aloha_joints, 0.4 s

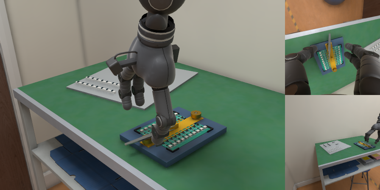R joints 98 59 -110 114 -61 8 58, 679 -288 870, 1 31 -95, 6 95 31, 86, tips 0 -60 177, 15 47 178, -15 50 178. Torso joints 684. Camera 390 -819 1189, 43 80 -41, 87 -50 -5
[1.704, 1.032, -1.921, 1.983, -1.066, 0.145, 1.009, 0.56, 0.000, -0.060, 0.177, 0.015, 0.047, 0.178, -0.015, 0.050, 0.178, 0.684]

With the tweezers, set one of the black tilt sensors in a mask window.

[1.668, 1.116, -1.895, 1.982, -0.975, 0.221, 0.940, 0.35, 0.000, -0.043, 0.177, 0.015, 0.028, 0.178, -0.015, 0.029, 0.178, 0.684]
